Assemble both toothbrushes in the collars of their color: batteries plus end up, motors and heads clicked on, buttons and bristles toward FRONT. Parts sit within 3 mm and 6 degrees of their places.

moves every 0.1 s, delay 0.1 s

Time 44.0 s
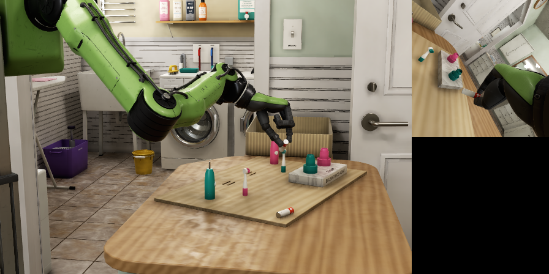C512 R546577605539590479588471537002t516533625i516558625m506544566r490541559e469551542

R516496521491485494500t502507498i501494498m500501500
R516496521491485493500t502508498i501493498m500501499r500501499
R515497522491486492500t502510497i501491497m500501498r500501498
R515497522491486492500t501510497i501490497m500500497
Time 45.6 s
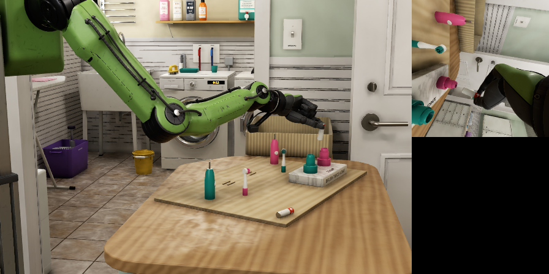C512 R576575643589542484523489597002t516534624i516558625m506545563r490543556e472560581

R504512508493495493500m500499503
R502510505495496494500i501494498r500499502
R500508503496497496500
R500504502
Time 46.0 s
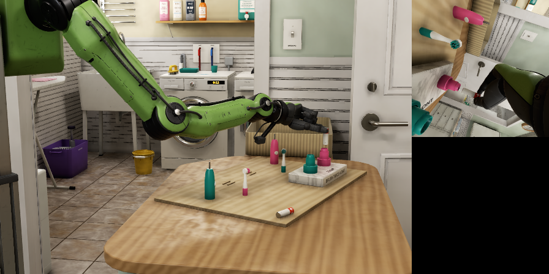C512 R579579647595530487514498599002t516534625i516558626m506544566r490542558e472560585

R500501501
hold
hold
hold
R499500500499500501500
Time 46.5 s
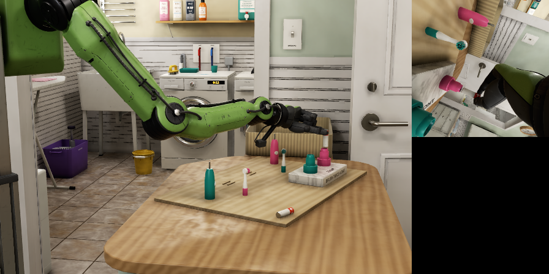C512 R579580647595528488513499599002t516533625i516558626m506544566r490541559e472561586

R498500502497501503500
R498501502497501503500
R499502502
R500503501
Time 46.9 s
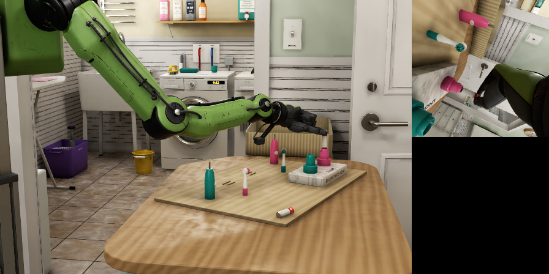C512 R578581648594531486514503599002t516533625i516558626m506544566r490541559e472560587

R501503500
R500504500
R499505500
R499505500
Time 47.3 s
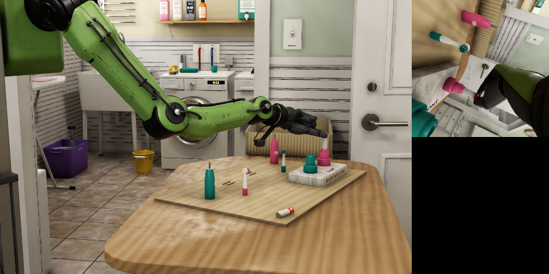C512 R578582648594531486514503599002t516533625i516558626m506544566r490541559e472560587

R500505500
R500505500
R500505500500500500500
R500505501
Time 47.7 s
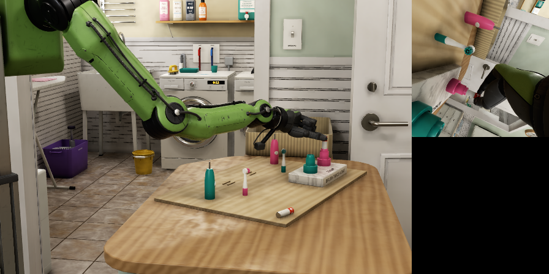C512 R578585648594531486514503599002t516533625i516558626m506544566r490541559e472560588

R499505501
R499505500
R500506499500500500500
R500505500
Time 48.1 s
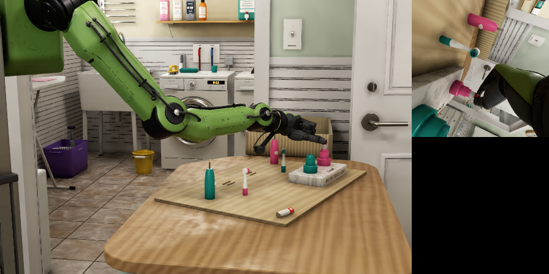C512 R578587648594531486513503599002t516533625i516558626m506544566r490541559e471561588

R500505501
R500505500
R500505500
R499504500
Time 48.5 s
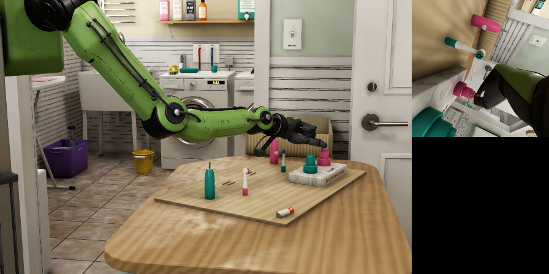C512 R578589648594531487513503599002t516533625i516558626m506544566r490541559e471560589

R499502500500500500500
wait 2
Rt500503499i500497499
Rt500499500i500499500
Rt500498500i500501500
Rt500497500i500503500
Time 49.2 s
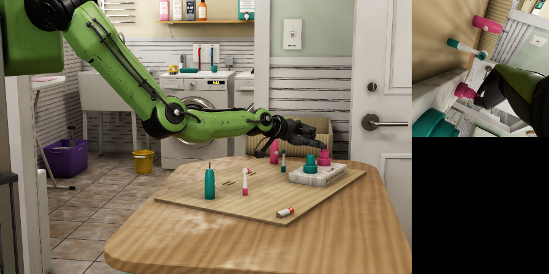C512 R578590648594532487513503599003t516533625i516558626m506544566r490541559e471561589

Rt500497500i499504500
Rt500494500i499509500m500500502r500500502
Ri499507500r500499504
Rt500497500m500500502r500499505
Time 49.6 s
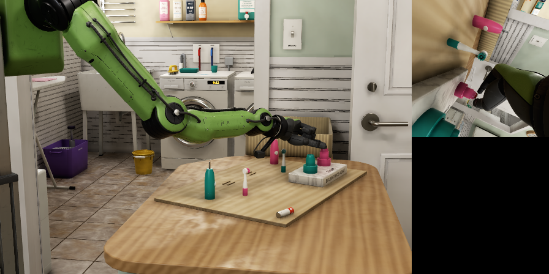C512 R578590648594531487513503599009t516529625i515562626m506544567r490541559e471561589

Rm500500502r500499504
Rt499500500m500500502r500500503
Rm500500502r500500502
Rm500500502
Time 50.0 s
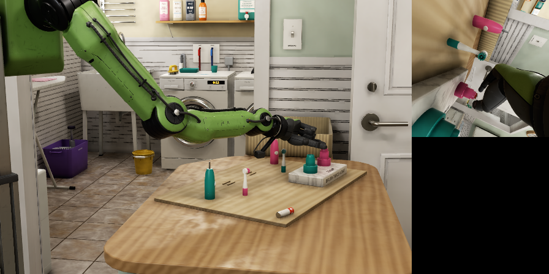C512 R578590648594531487513503599015t515526625i515567626m506544570r490540565e471561589

Rm500500502
Rm500500502
R498496500m500500502
R495489501m500500502
R494483499501501502500m500500502
R493481495504504505500
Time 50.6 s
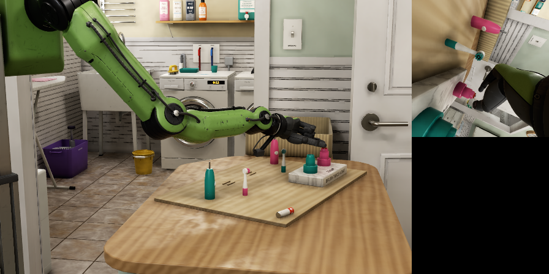C512 R577588648594532487513503599015t515526625i515567626m507543573r490540566e471561588

R494483489506507509500
R494487483507509511500
R495491477508511512500
R496495474508513513500
